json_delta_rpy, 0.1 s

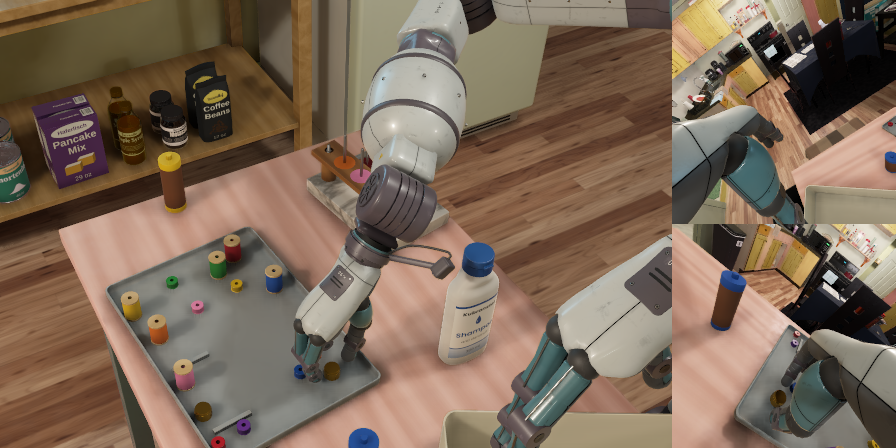R 685 -258 913, 1 -1 -100, 99 17 0, 22, tips 21 28 153, 23 86 155, 8 54 93. L 687 158 1330, 0 0 -100, -100 0 0, 119, tips 22 14 152, 30 -130 154, 6 -130 154. Base. Camera 1052 411 1886, -35 -64 -68, -88 47 2

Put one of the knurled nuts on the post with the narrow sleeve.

{"right": {"position": {"x": -0.1, "y": -0.1, "z": -3.1}, "rotation": {"roll": 0.3, "pitch": 0.1, "yaw": 0.0}, "grip": 0.14, "thumb": {"thumb_x": 0.1, "thumb_y": 1.9, "thumb_z": 0.4}}}
